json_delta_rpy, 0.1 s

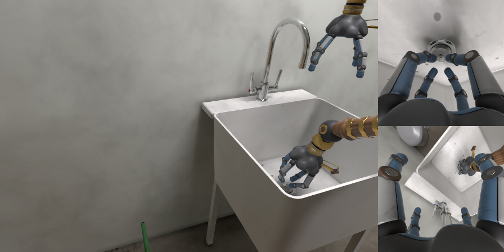R 681 -335 503, 0 0 -100, 0 100 0, 195, tips 0 -110 179, 109 0 179, 0 109 179, -109 0 179. L 573 -151 57, 23 22 -95, -97 3 -23, 37, tips 0 29 178, 28 0 178, 0 -27 178, -27 0 178. Camera -3 502 762, 81 -28 -51, -32 -95 1

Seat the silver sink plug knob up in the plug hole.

{"left": {"position": {"x": 2.8, "y": 9.0, "z": 13.3}, "rotation": {"roll": -1.5, "pitch": 1.1, "yaw": -0.3}, "grip": 0.30}}
